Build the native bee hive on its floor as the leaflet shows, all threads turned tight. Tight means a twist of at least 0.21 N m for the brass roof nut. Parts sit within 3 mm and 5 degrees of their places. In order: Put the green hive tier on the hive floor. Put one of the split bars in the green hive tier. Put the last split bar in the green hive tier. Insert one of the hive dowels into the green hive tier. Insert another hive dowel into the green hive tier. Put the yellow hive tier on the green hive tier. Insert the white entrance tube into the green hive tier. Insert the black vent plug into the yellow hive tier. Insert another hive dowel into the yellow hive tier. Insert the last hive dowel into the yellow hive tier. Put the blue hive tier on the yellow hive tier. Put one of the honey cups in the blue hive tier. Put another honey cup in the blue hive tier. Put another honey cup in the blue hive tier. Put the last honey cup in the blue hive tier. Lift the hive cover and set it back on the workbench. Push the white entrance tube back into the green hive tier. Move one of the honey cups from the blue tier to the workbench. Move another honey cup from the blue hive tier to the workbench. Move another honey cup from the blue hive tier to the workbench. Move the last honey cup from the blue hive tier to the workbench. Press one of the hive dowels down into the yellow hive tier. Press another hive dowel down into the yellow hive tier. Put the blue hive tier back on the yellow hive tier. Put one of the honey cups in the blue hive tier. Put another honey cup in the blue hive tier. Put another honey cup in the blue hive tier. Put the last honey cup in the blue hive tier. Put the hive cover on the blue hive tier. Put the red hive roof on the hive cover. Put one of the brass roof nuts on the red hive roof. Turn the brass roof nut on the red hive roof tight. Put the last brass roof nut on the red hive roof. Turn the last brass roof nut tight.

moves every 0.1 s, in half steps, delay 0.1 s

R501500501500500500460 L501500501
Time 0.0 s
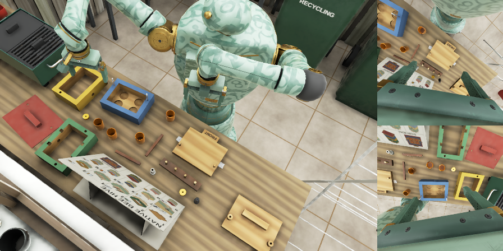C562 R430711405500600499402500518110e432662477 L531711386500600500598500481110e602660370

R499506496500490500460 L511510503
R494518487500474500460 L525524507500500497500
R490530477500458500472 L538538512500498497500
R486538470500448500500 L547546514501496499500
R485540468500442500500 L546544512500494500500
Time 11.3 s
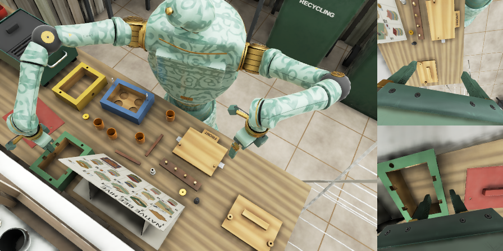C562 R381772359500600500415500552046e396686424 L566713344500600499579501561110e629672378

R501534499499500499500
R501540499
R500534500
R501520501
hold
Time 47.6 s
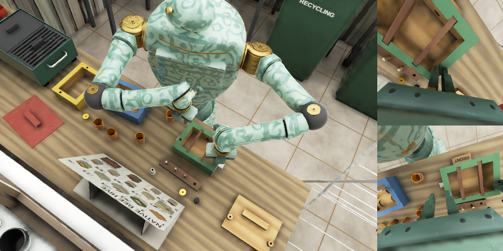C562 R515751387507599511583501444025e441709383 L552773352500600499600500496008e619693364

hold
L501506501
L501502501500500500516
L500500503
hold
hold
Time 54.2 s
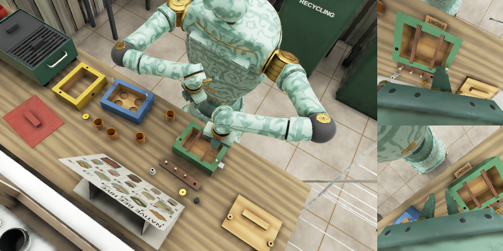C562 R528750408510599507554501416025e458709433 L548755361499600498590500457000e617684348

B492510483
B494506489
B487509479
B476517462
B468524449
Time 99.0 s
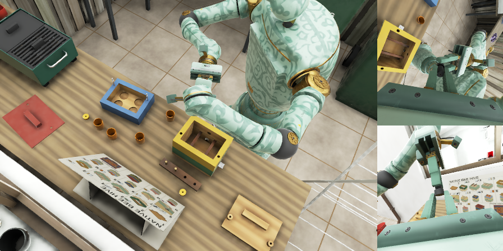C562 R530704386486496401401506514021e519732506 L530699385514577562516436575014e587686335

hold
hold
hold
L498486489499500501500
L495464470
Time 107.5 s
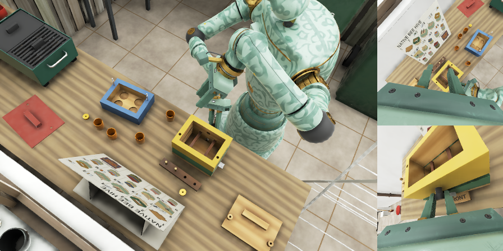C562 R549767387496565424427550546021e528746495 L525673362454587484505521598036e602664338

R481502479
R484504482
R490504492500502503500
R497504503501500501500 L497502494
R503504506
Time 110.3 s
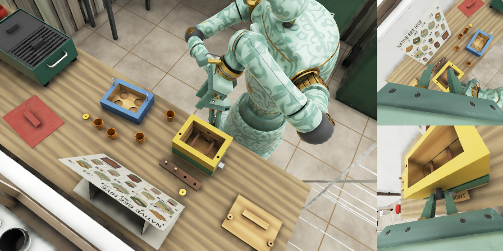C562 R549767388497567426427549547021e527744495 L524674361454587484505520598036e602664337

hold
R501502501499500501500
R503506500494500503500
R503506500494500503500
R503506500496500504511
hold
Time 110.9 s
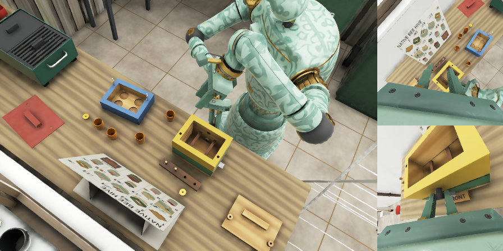C562 R549768388496565424426549546021e528746496 L524674361454587484505520598036e602664338

hold
hold
R501500501
R507498510
R513498521
R516498526
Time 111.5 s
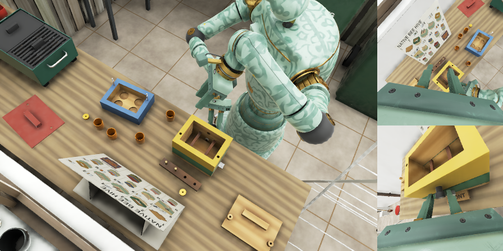C562 R550768389496564424426549546032e528747497 L524674361454587484505520598036e602664338

R514498525
hold
R504500504
hold
R501498501500500500467
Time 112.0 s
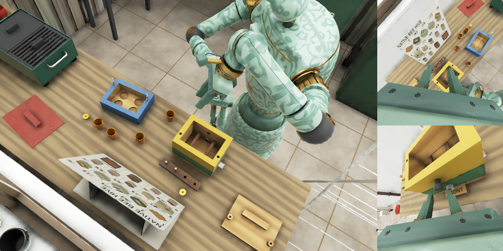C562 R552768393496564424426549546032e528748500 L524674361454587484505520598036e602664337

hold
hold
hold
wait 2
R499500496
R496500490
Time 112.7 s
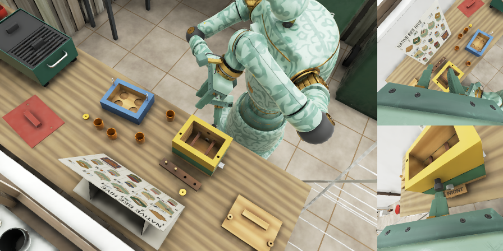C562 R552768393495564424426549546000e528748500 L524674361454587484505520598036e602664338

R493500490
R493500490
R495500491497502500500
R492498488
R489500485497502503500
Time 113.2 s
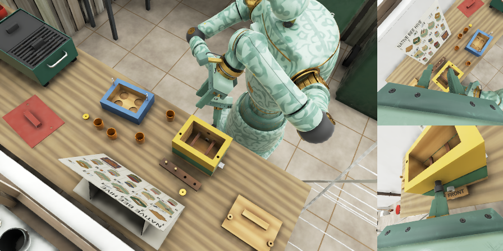C562 R552768391496564423426550546000e528748499 L525673362454587484505520598036e602663338

R488500487
R489500488
hold
hold
hold
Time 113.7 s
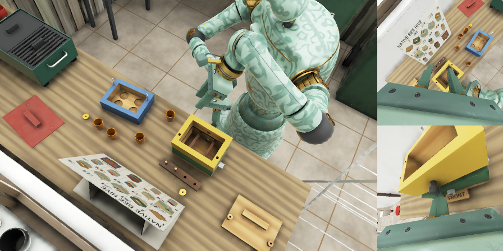C562 R550769389495564423426549545000e529748498 L524674361454587484505520598036e602664337

R500506500500500500500 L512526505502500496464
R503512503501498499500 L525556510503500489500
R503516503 L536580513505500485500
R503514503 L543592518507500483500
R504514504 L546598521507500483500
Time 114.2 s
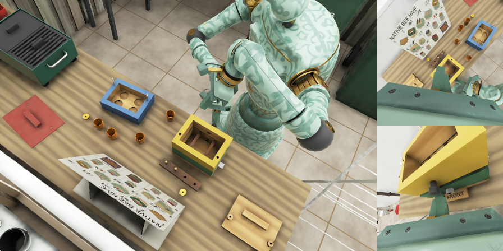C562 R551771390496564423426549545000e529749498 L530686363461591486506518598000e604668334

R504514504 L546598521505500482500
L544596519507500481500
R501502501500500500536 L544596519507500481500
L547598519508500482500
L547598519508500482500
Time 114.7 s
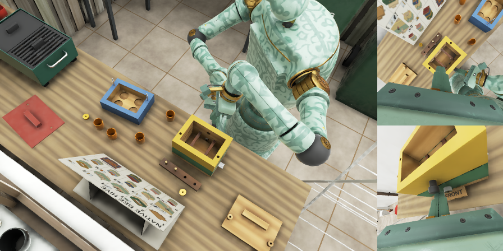C562 R551773390496564423426549545015e530751499 L541712368476597491508511599000e606679328

R500500500 L546596521508500482500
L544596519505500482500
L544596519505502482500e505538490
L544594519507502483500e506536492
R500492500 L539590516505500485500
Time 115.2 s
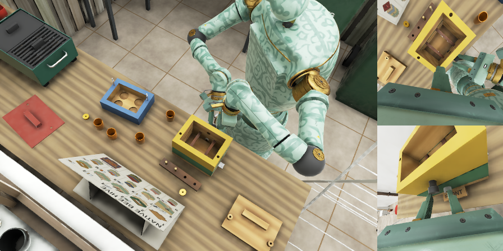C562 R551773390496564423426549545036e530750499 L552738373492600497510504599000e607691324

R499484499e492486497 L530582513505500488500
R499480499 L518562508
R499482499 L508542503
R497482500 L503524500500500500500
R497482500 L501514501
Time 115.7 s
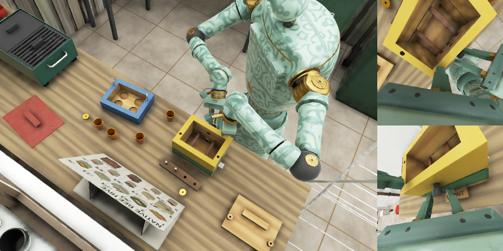C562 R551770390496564423426549545036e529748499 L558755375499600500510501600000e608699323

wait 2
R500498500
hold
R500500500499502501500 L500500500
R501502499490506507500 L500504500
R503502500482510510464 L501510499
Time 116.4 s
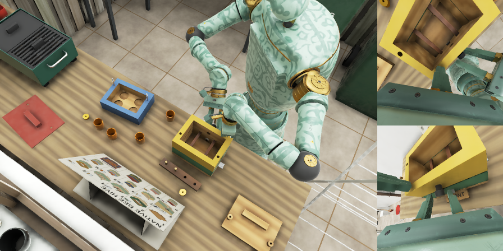C562 R550768390495564423426549545036e528747498 L558756375499600500510501599000e608700323

L501512501
R501500501496504504500 L501512501
L501512501
L501516501
L501518501
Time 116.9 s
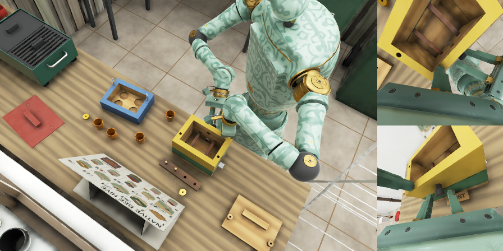C562 R551768390488557419425549545028e531752500 L558758375499600499510501599000e608701323

hold
hold
hold
R500498500504496496500
R499496501510494493500
R499496501512492492500
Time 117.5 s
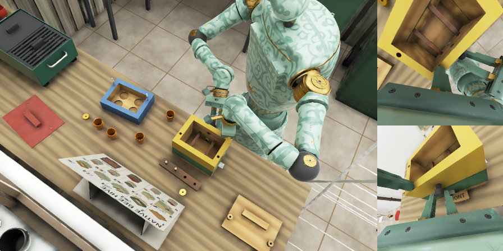C562 R550768390490559420425549545022e531752500 L558758375499600499510501599000e608701323

R499496501510494493500
R499496501504496496500
R499496501501498499500
hold
hold
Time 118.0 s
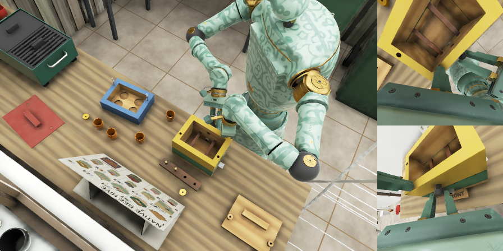C562 R550768390496564424426549545022e528747498 L558758375499600499510501599000e608701323

R497498497
R495500494
R493500490499502501500
R491500487497502503500
R490500482 L501518501
R487502479
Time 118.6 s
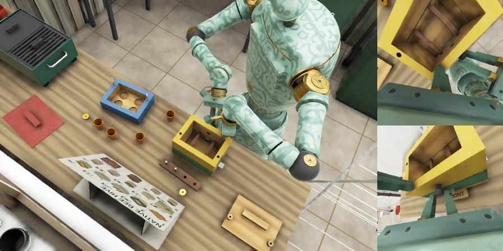C562 R550768390495564423426549546022e528747498 L558758375499600499510501599000e608701323

hold
hold
R491500487
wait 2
R488500484
R487500482
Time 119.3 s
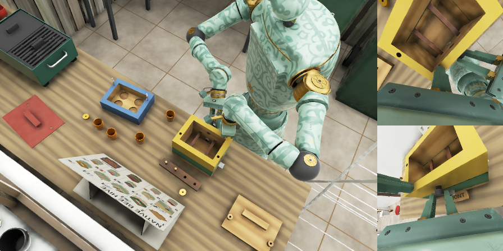C562 R550768389495564423426549545022e528747497 L558758375499600499510501599000e608701323

R485500481
R485500481
R486500478
R487500479
R485500481
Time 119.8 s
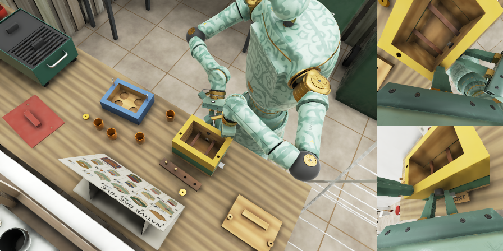C562 R549768387496564423426549545022e528746496 L558758375499600499510501599000e608701323

R487500479494502503500
hold
hold
R492500488499502501500
R493498493500500500500 L500516500
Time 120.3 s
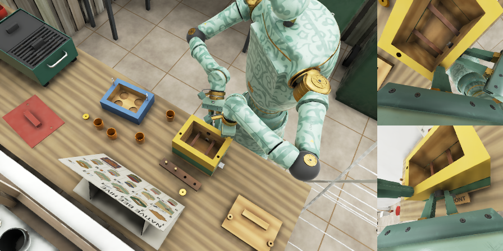C562 R548768387495564423426549545022e528747496 L558758375498600499510501599000e608701323

R497498497 L500512500
R499498501500500500500 L501504499
L501494499
R501498501 L501482499
R503498503 L501466501
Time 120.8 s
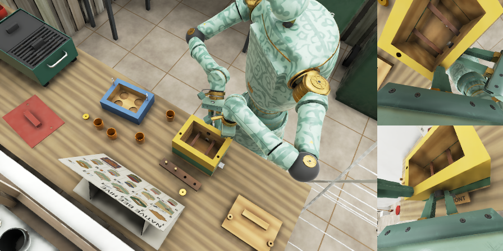C562 R548768387496564423426549545021e528746496 L558758375499600500510500599000e608701323

R504498504 L500460503
L499470501
L500488500
hold
hold
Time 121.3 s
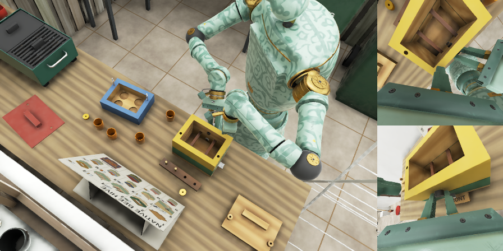C562 R549768387496564423426549545021e528746496 L557751375499600500510501599000e608698323

hold
R501498501
R500498500500500500519
hold
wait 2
R503500503 L496500498500498500538
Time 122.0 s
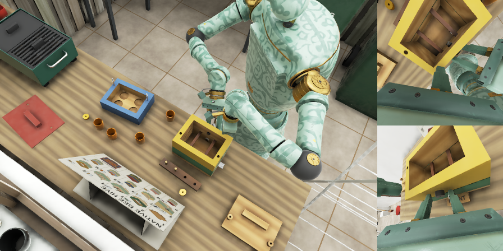C562 R548768387496564423426549545040e528746496 L558751375499600500510501599000e608698323

R510500518e495498512 L473500484500486500500
R515502538504500499500 L446500467500472500500
R505504565520504495500 L423500453500460500500
R493506587536508492500 L411498446500452500500
R483506598544510490500 L404498441500450500500
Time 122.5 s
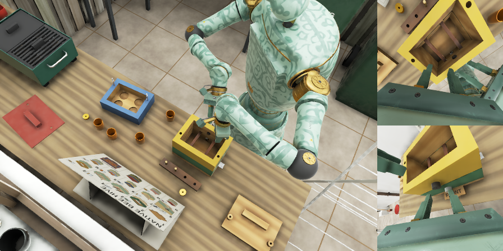C562 R550768395496568427427548549040e526745500 L548751369499600500492500600038e604698324

R482506600546510488500 L401500441499448501500
R484504584540510491500 L400500439499448501500
R490504563532508493500 L404506441499448501500
R494502535519504497500 L418532450499446501500
L434564460499444501500
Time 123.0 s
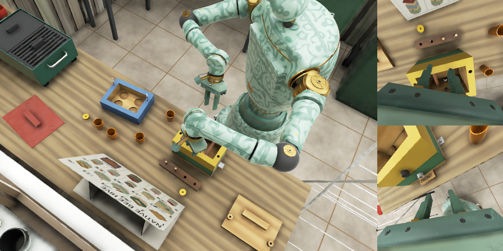C562 R546770417497589455435533569040e519731507 L522751354500600500449500586038e591699330

L452588471497446503500
L468598480498452504500
L482582489500466503500
L493560495499482501500
L497534500499492501500
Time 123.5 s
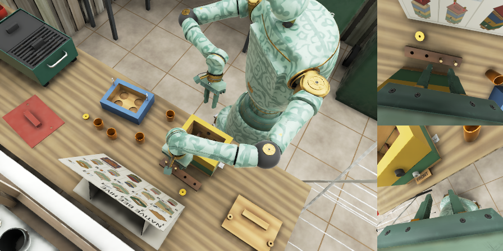C562 R546770418497590458436531570040e518730507 L511771347500600500418500557038e582711336

L499518501
hold
hold
hold
L503520500
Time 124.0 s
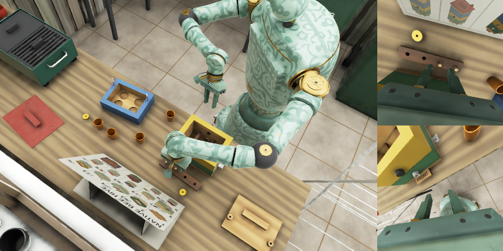C562 R546770418497590458436531570040e518730507 L510776347499600500416500554038e582713337

L503540500501500501500
L503550500
L501542501
L501524501
hold
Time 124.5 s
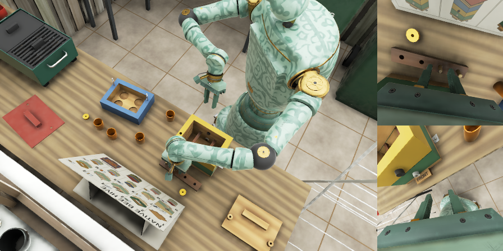C562 R546770418497590458436531570040e518730507 L510785347499600501416499553038e582718337

hold
L501498501500500500462
hold
hold
hold
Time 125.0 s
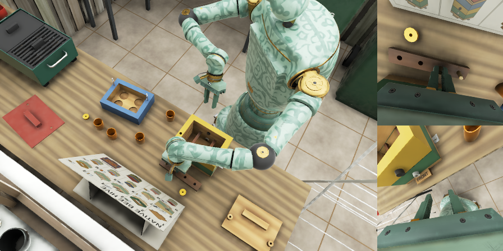C562 R546770418497590458436531570040e518730507 L510786347499600500416499553008e582719337

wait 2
L500492500
L503464500
L506434500
R501498501 L517414501
L528406504
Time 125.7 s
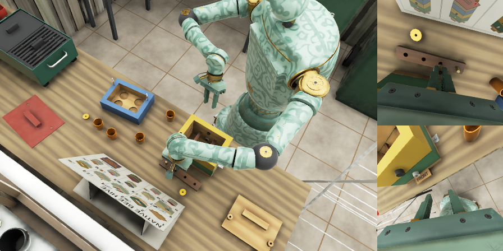C562 R546770418497590457436531570040e518730507 L511777347498600500416499554008e583715336

L537402505
L542398505
L549402507
L562412509
L581440513
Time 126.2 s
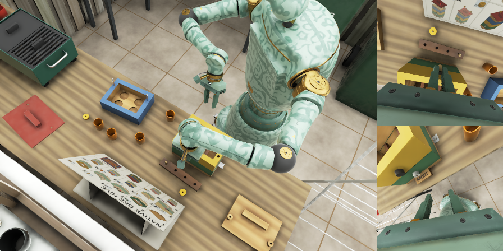C562 R546770418497590457436531570040e518730507 L522752348498600500416498554008e591702330

L598468514
L607490514
L604498514
L580510511
L552518507
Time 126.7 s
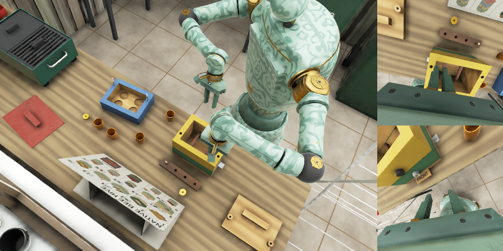C562 R546770418497590457436531570040e518730507 L546747351498600500416498554008e611700322

L525516504
L511508503
hold
L503500500
hold
hold
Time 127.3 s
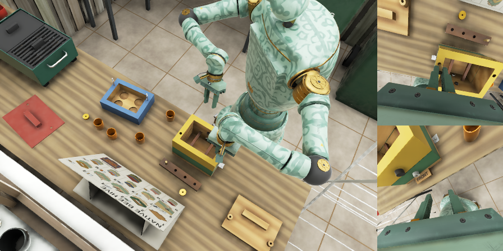C562 R546770418497590458436531570040e518730507 L551749352499600500416499554008e617702321

L503504500
L504508499500500497500
L503512500
L501512501
L501512501
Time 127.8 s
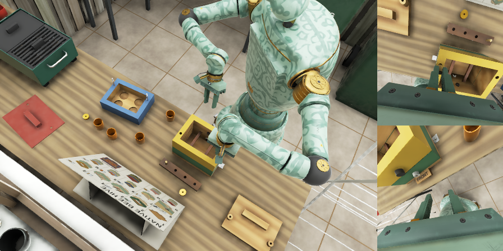C562 R546770418497590458436531570040e518730507 L552752352500600500416500554008e617702321

L503510500
L500508500
L500508500
L500514500
L501520499
